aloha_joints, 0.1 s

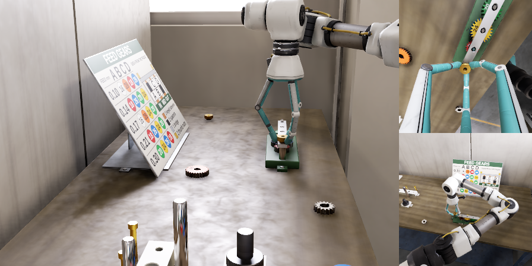R joints 71 94 -54 122 -82 99 79, 339 -393 967, 0 1 -100, -64 77 1, 22, tips 0 -18 198, 14 8 199, -14 11 199. Torso joints 293. Base. Camera 1200 429 1324, -57 -77 -28, -80 60 -1
[1.233, 1.649, -0.943, 2.132, -1.431, 1.732, 1.385, 0.12, 0.000, -0.018, 0.198, 0.014, 0.008, 0.199, -0.014, 0.011, 0.199, 0.293, 0.000, 0.000, 0.000]

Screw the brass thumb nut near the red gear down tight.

[1.231, 1.649, -0.939, 2.131, -1.430, 1.734, 1.457, 0.04, 0.000, 0.003, 0.191, -0.015, -0.003, 0.187, 0.011, -0.014, 0.186, 0.293, 0.000, 0.000, 0.000]
